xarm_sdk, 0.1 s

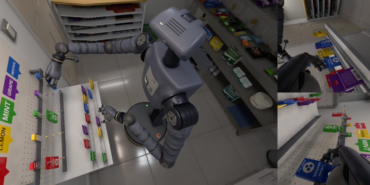R 678 -263 235, 73 -1 -68, 1 100 0, 47, tips 16 16 124, 24 78 125, 7 78 125, -10 42 56, -22 42 51. L 427 14 120, 85 -2 -53, 2 100 0, 62, tips 15 -8 124, 24 -85 125, 7 -85 126, -10 -40 66, -21 -39 59. Base. Camera 346 311 948, -23 -42 -88, -94 31 9
right.set_servo_cartesian([678.0, -263.2, 234.5, 179.8, 46.9, 179.2])
right.set_gripper_position(420)
right.move_thumb(15.6, 15.6, 124.3)
right.move_index(23.9, 78.0, 125.3)
right.move_middle(6.5, 77.9, 125.4)
right.move_ring(-10.4, 42.1, 55.9)
right.move_little(-22.1, 42.1, 50.7)
left.set_servo_cartesian([427.0, 14.5, 119.5, -179.9, 57.8, 179.1])
left.set_gripper_position(547)
left.move_thumb(14.8, -8.1, 124.4)
left.move_index(24.0, -84.9, 125.3)
left.move_middle(6.7, -84.9, 125.6)
left.move_ring(-10.2, -40.2, 65.8)
left.move_little(-21.2, -39.4, 59.3)
base.move(0.0, 0.0, 0.0)

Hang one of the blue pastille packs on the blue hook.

right.set_servo_cartesian([678.2, -263.3, 234.3, 179.8, 46.9, 179.2])
right.set_gripper_position(288)
right.move_thumb(15.3, 27.4, 123.3)
right.move_index(23.5, 72.9, 124.6)
right.move_middle(6.4, 71.8, 124.2)
right.move_ring(-10.6, 42.3, 55.8)
right.move_little(-21.6, 42.1, 50.6)
left.set_servo_cartesian([431.1, 15.2, 110.4, -179.9, 57.8, 178.6])
left.set_gripper_position(549)
left.move_thumb(14.8, -8.3, 124.4)
left.move_middle(6.7, -85.1, 125.6)
left.move_ring(-10.2, -40.1, 65.8)
left.move_little(-21.0, -39.5, 59.0)
base.move(-0.1, 0.0, 0.0)
